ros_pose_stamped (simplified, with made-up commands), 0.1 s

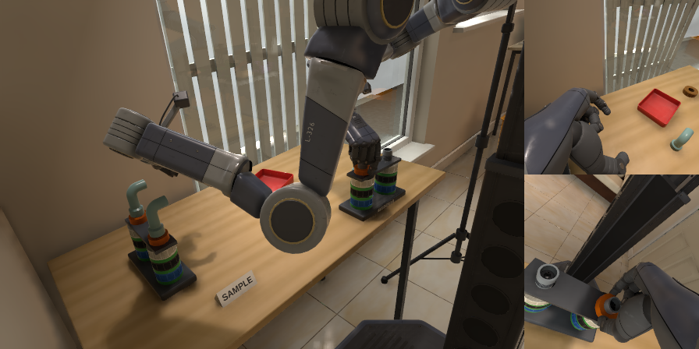R 230 -32 132, 0 0 -100, -98 18 0, 19, tips 16 23 124, 14 71 125, 7 43 69, -10 40 61, -21 40 55. L 423 321 202, -10 -59 -80, -99 17 0, 43, tips 15 -7 120, 15 -86 120, 6 -43 74, -10 -40 66, -21 -39 60. Base. Camera -208 634 534, 70 -54 -46, -65 -76 -9
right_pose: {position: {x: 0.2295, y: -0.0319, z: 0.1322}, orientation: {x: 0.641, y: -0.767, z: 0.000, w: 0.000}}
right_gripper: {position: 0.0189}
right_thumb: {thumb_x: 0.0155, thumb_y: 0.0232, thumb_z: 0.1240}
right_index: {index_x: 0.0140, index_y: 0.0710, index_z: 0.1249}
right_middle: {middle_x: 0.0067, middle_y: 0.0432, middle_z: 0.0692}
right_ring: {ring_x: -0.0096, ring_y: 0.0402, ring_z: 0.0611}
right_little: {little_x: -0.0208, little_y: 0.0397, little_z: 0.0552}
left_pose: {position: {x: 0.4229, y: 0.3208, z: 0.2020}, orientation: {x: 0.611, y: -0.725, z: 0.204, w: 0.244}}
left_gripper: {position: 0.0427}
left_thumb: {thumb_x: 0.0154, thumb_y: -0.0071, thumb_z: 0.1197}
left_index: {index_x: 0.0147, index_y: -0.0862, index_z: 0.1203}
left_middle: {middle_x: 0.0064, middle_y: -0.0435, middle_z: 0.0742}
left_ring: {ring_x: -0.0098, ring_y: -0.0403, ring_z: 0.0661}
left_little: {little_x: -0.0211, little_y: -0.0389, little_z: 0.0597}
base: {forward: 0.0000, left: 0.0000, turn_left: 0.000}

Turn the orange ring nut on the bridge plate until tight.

right_pose: {position: {x: 0.2294, y: -0.0309, z: 0.1269}, orientation: {x: 0.641, y: -0.767, z: 0.000, w: 0.001}}
right_gripper: {position: 0.0040}
right_thumb: {thumb_x: 0.0176, thumb_y: 0.0551, thumb_z: 0.1129}
right_index: {index_x: 0.0193, index_y: 0.0395, index_z: 0.1132}
right_middle: {middle_x: 0.0067, middle_y: 0.0432, middle_z: 0.0662}
right_ring: {ring_x: -0.0096, ring_y: 0.0402, ring_z: 0.0581}
right_little: {little_x: -0.0208, little_y: 0.0397, little_z: 0.0532}
left_pose: {position: {x: 0.4227, y: 0.3208, z: 0.2020}, orientation: {x: 0.611, y: -0.725, z: 0.204, w: 0.244}}
left_gripper: {position: 0.0429}
left_thumb: {thumb_x: 0.0153, thumb_y: -0.0078, thumb_z: 0.1192}
left_middle: {middle_x: 0.0064, middle_y: -0.0434, middle_z: 0.0741}
left_ring: {ring_x: -0.0098, ring_y: -0.0404, ring_z: 0.0657}
left_little: {little_x: -0.0209, little_y: -0.0393, little_z: 0.0595}
base: {forward: 0.0000, left: -0.0001, turn_left: 0.000}
